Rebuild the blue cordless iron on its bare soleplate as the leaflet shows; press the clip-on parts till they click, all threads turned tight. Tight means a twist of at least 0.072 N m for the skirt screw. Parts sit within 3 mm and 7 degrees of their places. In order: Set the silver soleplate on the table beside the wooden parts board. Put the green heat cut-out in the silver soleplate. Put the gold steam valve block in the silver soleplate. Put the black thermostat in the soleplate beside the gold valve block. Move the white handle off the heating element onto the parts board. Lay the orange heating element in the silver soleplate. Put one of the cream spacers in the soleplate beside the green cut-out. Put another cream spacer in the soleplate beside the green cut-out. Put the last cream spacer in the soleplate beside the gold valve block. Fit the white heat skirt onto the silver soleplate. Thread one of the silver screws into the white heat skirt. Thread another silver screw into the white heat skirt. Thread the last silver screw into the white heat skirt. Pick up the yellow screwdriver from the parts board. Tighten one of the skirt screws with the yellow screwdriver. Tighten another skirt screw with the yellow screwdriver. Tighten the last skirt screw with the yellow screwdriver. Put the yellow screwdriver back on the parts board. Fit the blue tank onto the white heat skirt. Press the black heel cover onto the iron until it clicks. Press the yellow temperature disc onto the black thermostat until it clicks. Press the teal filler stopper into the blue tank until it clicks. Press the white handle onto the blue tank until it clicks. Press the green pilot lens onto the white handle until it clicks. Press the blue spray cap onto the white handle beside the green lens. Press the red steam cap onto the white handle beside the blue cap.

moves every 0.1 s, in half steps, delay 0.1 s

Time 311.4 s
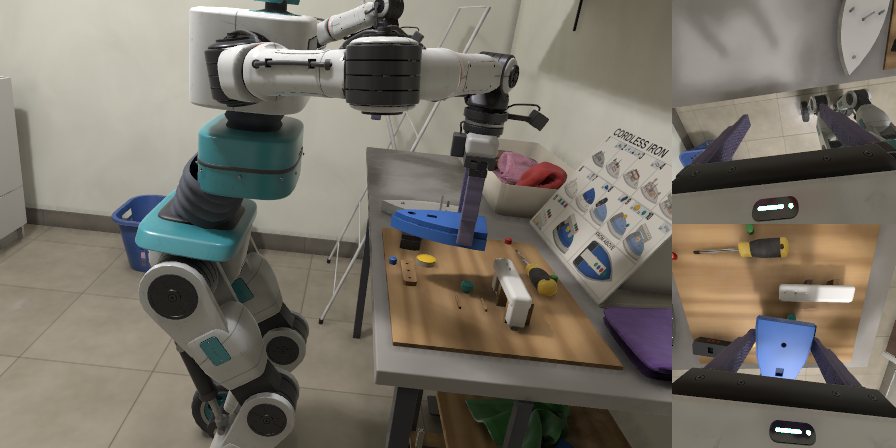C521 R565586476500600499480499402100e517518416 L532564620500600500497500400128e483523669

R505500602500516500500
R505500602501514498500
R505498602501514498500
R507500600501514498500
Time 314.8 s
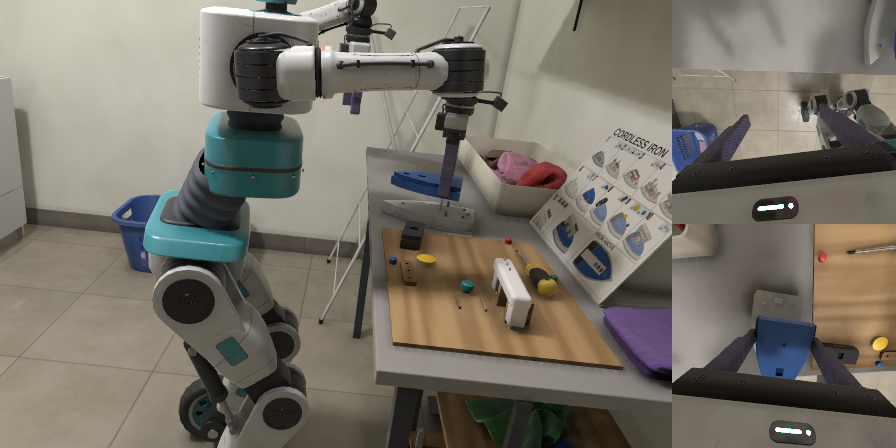C521 R573591557500600500475500403100e552520484 L516564632500600500514500401128e459523672

R502520510
R500516503
R500508500
R500502500500498500500
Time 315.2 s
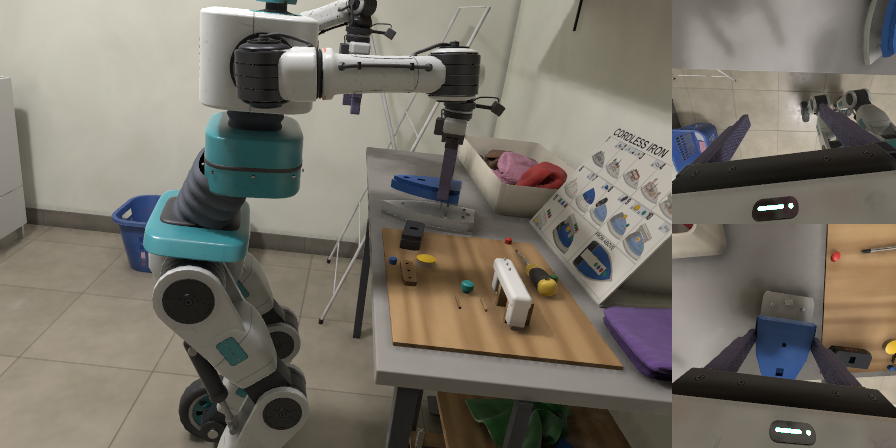C521 R574595560500600500475500403100e552522488 L516564632500600500514500401128e459523672

hold
hold
R500514500
R500528500
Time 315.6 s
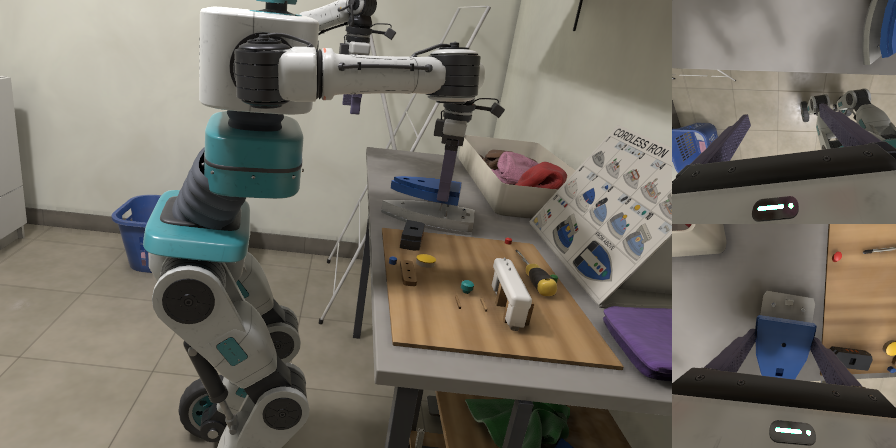C521 R574596560500600500476500403100e552522488 L516564632500600500514500401128e458523672

R498528499
R498518499
R500508500
hold
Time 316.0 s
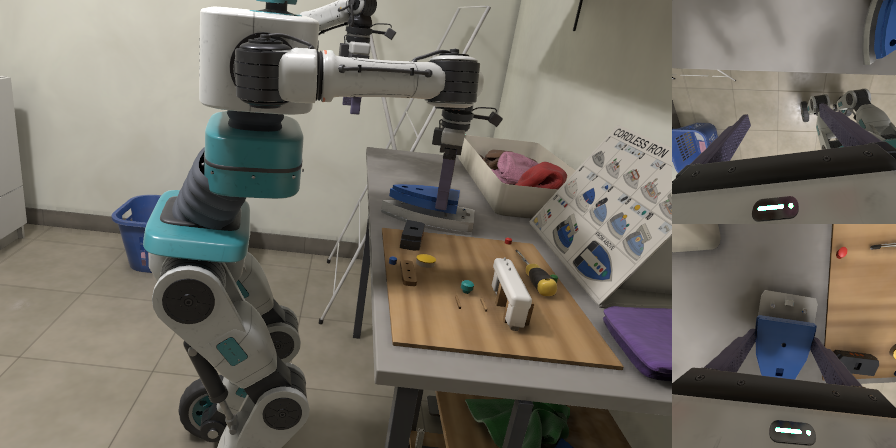C521 R574601560501600500476500403100e552525488 L516564632500600500514500401128e458523672

R500500500
hold
R500500500
R500504500
R500510500
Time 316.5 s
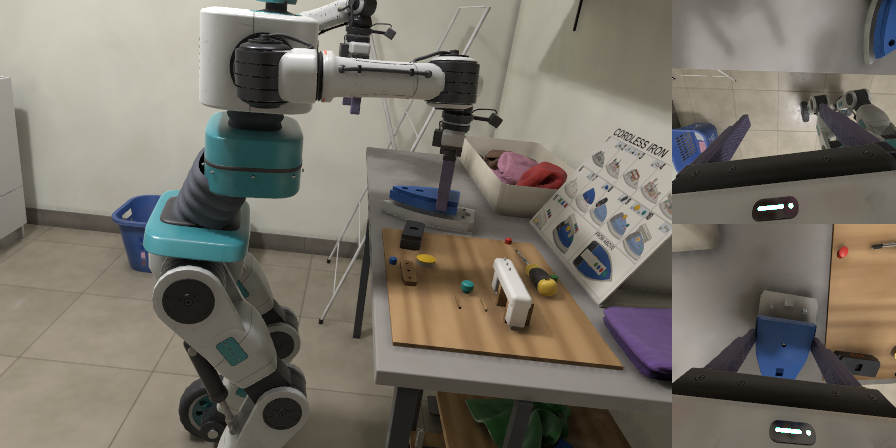C521 R574602560500600500476500403100e552525488 L516564632500600500514500401128e458523672

R500512500
R500512500
hold
hold
